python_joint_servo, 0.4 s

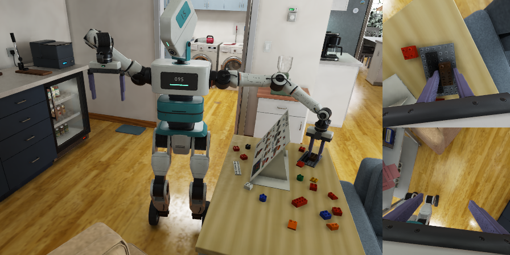R joints -21 135 40 97 -48 93 -147, 407 -303 393, 0 0 -100, 0 -100 0, 128. L joints 38 94 -82 45 -53 63 -91, 186 788 29, 0 0 -100, 56 83 0, 40. Torso joints 349. Base. Camera 1617 174 812, -91 -6 -41, -8 100 3
right.servo_j([-0.371, 2.357, 0.696, 1.696, -0.832, 1.631, -2.571])
right.gripper.move(0.128)
left.servo_j([0.655, 1.635, -1.430, 0.792, -0.931, 1.095, -1.593])
left.gripper.move(0.040)
torso.move(0.349)
base.move(0.000, 0.000, 0.000)

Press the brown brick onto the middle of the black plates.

right.servo_j([-0.371, 2.355, 0.696, 1.697, -0.833, 1.631, -2.571])
left.servo_j([0.658, 1.651, -1.419, 0.812, -0.945, 1.097, -1.580])
left.gripper.move(0.038)
